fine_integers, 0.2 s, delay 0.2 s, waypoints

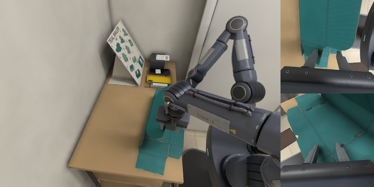R 380 -111 17, 32 71 -63, 91 -42 -1, 45. L 383 114 151, 1 -14 -99, -100 -5 0, 50. Base. Camera 387 474 680, 23 -68 -70, -95 -33 0
38046,-11099,1731,-20870,-13298,-9875,4540,38319,11414,15103,22043,-20903,1567,4974,0,0,0

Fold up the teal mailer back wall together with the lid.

38049,-11228,787,-21206,-13454,-9619,4488,44000,11653,19689,22033,-20900,1545,6842,-1,1,0
